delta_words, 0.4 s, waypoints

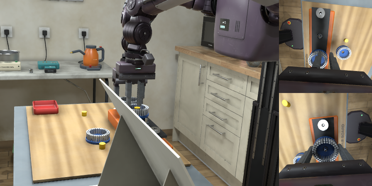R -20 338 1169, 0 100 0, 95 0 32, 75. L -2 295 1038, 0 100 0, -95 0 -32, 23. Base. Camera 435, 1 25 97, 100 -5 0

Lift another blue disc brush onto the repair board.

R left 28 up 36 away 8 close 9 L right 7 up 1 away 28 tipaway 0 B500500500
